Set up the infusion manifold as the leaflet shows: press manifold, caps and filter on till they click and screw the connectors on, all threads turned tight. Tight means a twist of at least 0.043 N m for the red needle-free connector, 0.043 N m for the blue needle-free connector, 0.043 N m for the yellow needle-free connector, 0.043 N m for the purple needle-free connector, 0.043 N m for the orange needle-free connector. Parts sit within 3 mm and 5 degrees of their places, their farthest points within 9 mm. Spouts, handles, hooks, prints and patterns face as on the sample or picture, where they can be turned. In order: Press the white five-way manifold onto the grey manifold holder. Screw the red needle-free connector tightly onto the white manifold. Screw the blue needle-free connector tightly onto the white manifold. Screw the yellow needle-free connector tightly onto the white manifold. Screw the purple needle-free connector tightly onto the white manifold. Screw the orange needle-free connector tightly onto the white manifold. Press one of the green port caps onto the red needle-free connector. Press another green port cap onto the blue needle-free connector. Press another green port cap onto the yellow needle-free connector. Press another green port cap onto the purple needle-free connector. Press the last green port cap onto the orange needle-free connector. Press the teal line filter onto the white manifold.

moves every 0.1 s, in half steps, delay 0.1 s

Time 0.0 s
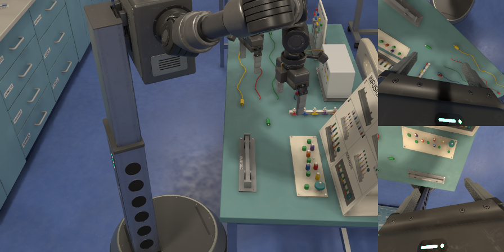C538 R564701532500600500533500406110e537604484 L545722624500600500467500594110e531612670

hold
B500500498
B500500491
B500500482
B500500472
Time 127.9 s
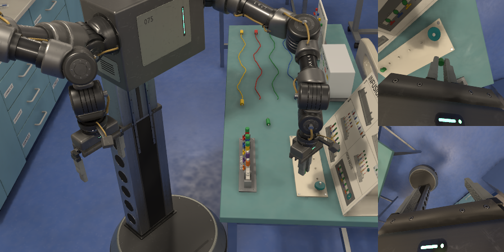C538 R434701470500600500429500429110e379604474 L575762526501600500425500434014e583668581

L398478564e522474523
L395494566e510488510
L393500568e503492503
L391502568e495496491
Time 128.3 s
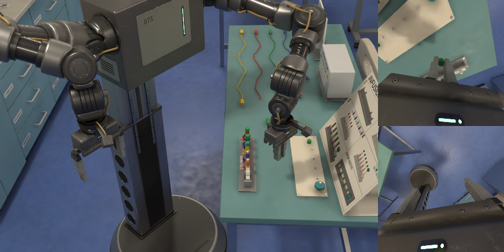C538 R434701470500600500429500429110e379603473 L556759539501600500425500434014e586665585

L395504564e485494478
L409510556e481492471
L437516541
L464518523
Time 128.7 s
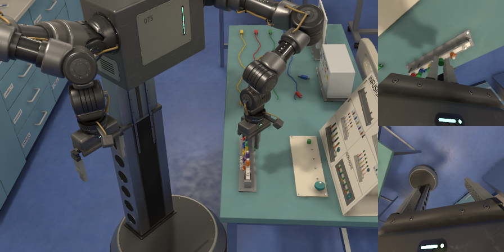C538 R434701470500600500429500429110e379603473 L540760549500600500425500434014e584664582

L483512511
L497504503
hold
hold
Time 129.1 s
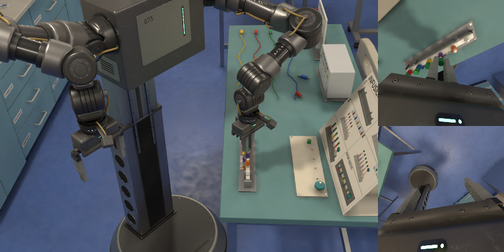C538 R434701470500600500429500429110e379603473 L537762551500600500425500434014e582665580

L500500500
L503502500
L503504500
L503506500
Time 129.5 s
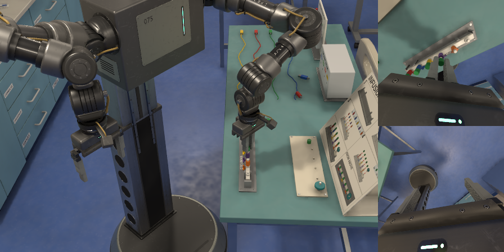C538 R434701470500600500429500429110e379603473 L537762551500600500425500434014e582666580

L500508500
L500510500
L499510501
L500510500
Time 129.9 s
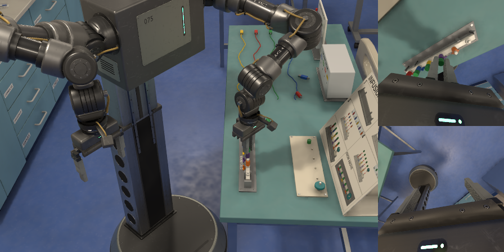C538 R434701470500600500429500429110e379603473 L537764551500600500425500434014e582667580

L500512500
L500514500
L501514501
L501518501
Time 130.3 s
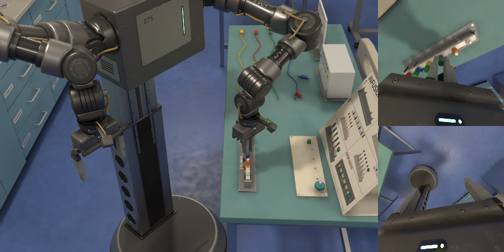C538 R434701471500600500429500429110e379603473 L537765551500600500425500434014e582668580

hold
L501518501
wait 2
L501508501
L501500501
